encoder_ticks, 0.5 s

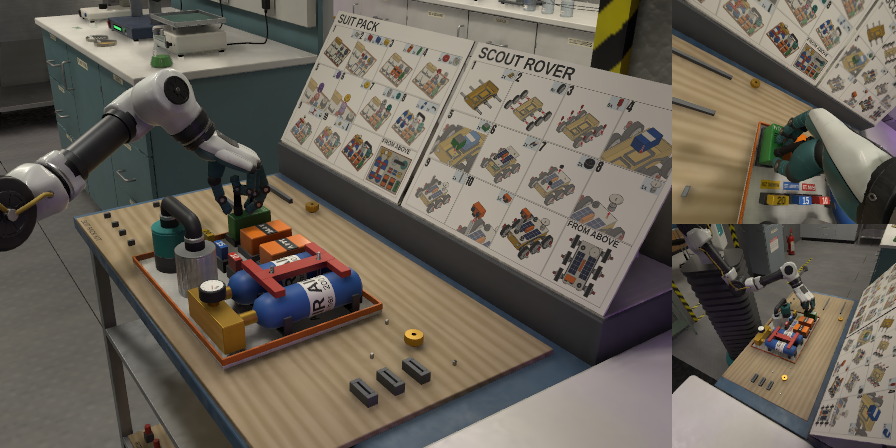R joints 18 7 89 -20 -81 45, 513 -349 65, -1 0 -100, 68 -73 -1, 21, tips 15 29 124, 24 65 125, 6 65 125, -10 41 64, -22 40 58. Torso joints 445. Base. Camera -396 -997 535, 81 41 -42, 45 -89 0
2258,2125,3056,1821,1122,2559,21,15,29,124,24,65,125,6,65,125,-10,41,64,-22,40,58,445,0,0,2048

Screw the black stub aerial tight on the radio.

2217,2333,3127,2420,1216,1918,21,15,29,124,24,64,125,6,65,125,-10,40,65,-21,40,59,445,0,0,2048
